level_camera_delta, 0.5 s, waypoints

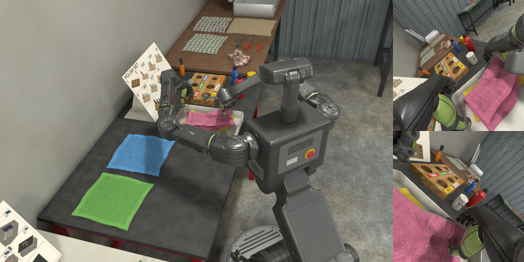R 82 1149 1632, 2 99 14, 16 -14 98, 58, tips 15 12 125, 21 84 125, 4 86 125, -13 85 122, -28 86 109. L -113 1066 1626, 4 100 -2, -45 0 -89, 72, tips 15 -3 125, 21 -90 125, 4 -90 126, -13 -91 122, -27 -91 108. Base. Camera 1206, -4 61 79, 100 6 0

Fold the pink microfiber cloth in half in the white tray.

R499501496500500500492t500506500i500496500m500493500r500494500l500493500 L500500500500500500499t500500500i500500500m500500500r500500500l500499500 B500500500
